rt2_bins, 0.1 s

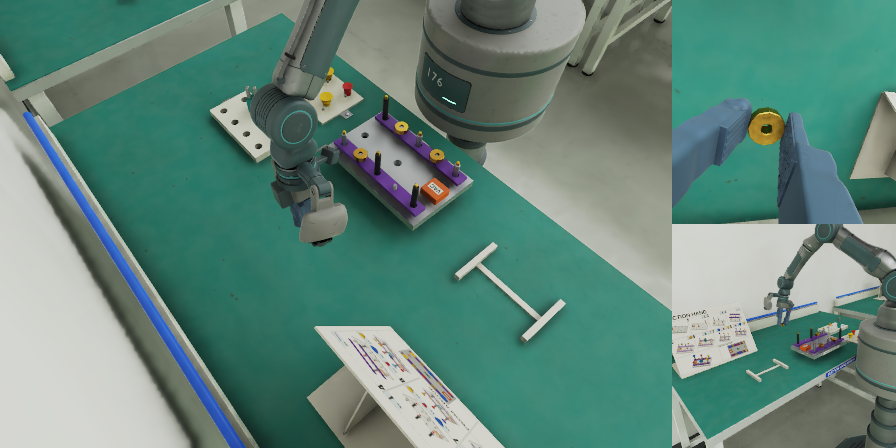R 650 156 936, 3 20 -98, 13 97 20, 29. Base. Camera 872 547 1652, -31 -45 -84, -79 61 -3

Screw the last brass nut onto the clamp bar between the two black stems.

0 121 127 129 128 128 142 254 128 128 128
